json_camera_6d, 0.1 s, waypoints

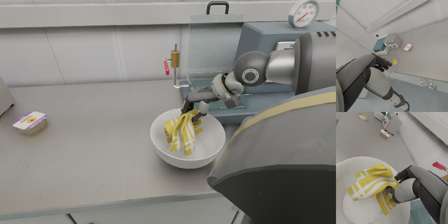R 71 23 511, -9 81 58, -85 -37 37, 6, tips 20 41 100, 16 69 108, 1 51 107, -11 60 102, -23 61 92. L -146 -64 65, 0 79 61, 81 36 -47, 81, tips 13 10 103, 18 -89 104, 3 -90 105, -11 -90 102, -24 -88 86. Camera 441, 0 -79 -61
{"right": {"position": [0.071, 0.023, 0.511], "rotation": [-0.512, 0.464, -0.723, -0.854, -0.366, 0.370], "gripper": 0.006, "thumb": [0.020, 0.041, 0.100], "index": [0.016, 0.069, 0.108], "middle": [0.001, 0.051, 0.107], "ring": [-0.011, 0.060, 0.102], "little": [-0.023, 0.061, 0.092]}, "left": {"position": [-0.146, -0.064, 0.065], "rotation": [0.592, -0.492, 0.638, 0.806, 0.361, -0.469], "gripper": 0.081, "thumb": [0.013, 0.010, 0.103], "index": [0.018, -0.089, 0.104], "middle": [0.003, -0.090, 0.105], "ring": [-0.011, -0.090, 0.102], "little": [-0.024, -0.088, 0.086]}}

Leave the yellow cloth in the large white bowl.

{"right": {"position": [0.067, 0.060, 0.534], "rotation": [-0.513, 0.462, -0.723, -0.856, -0.342, 0.389], "gripper": 0.000, "thumb": [0.016, 0.058, 0.089], "index": [0.017, 0.063, 0.107], "middle": [0.004, 0.036, 0.100], "ring": [-0.011, 0.059, 0.102], "little": [-0.023, 0.062, 0.092]}, "left": {"position": [-0.146, -0.064, 0.066], "rotation": [0.592, -0.492, 0.638, 0.806, 0.361, -0.469], "gripper": 0.081, "thumb": [0.013, 0.010, 0.103], "index": [0.018, -0.089, 0.104], "middle": [0.003, -0.090, 0.105], "ring": [-0.011, -0.090, 0.102], "little": [-0.024, -0.088, 0.086]}}
